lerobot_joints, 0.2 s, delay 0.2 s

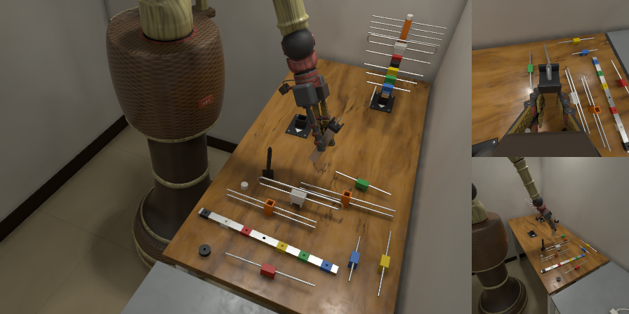R joints -13 6 65 87 55 -10 -54, 601 94 166, 48 -3 -88, 16 -98 12, 23. Torso joints 371. Base. Camera 1010 -637 851, -53 51 -68, 69 72 0
{"j1.pos": -13.1, "j2.pos": 6.1, "j3.pos": 64.9, "j4.pos": 86.7, "j5.pos": 54.6, "j6.pos": -10.0, "j7.pos": -54.1, "grip.pos": 17, "t1.pos": 370.9, "forward.pos": 0.0, "left.pos": 0.0, "turn_left.pos": 0.0}

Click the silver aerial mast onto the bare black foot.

{"j1.pos": -28.7, "j2.pos": -10.4, "j3.pos": 82.6, "j4.pos": 89.9, "j5.pos": 44.5, "j6.pos": -21.9, "j7.pos": -31.6, "grip.pos": 9, "t1.pos": 369.8, "forward.pos": 0.0, "left.pos": 0.1, "turn_left.pos": 0.0}
